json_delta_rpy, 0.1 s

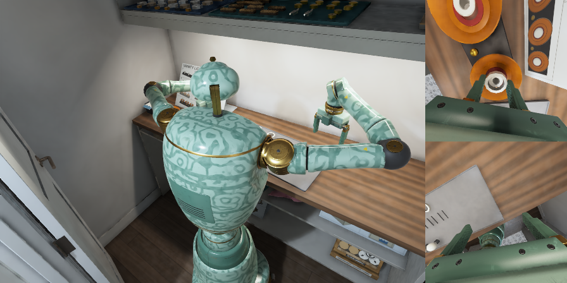R 370 -336 1087, -2 0 -100, -39 -92 1, 110. L 489 364 923, -1 0 -100, 89 -46 0, 45. Base. Camera -541 -443 1772, 62 48 -63, 54 -84 -10

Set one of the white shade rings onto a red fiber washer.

{"left": {"position": {"x": 0.9, "y": 0.0, "z": -1.8}, "grip": 0.33}}
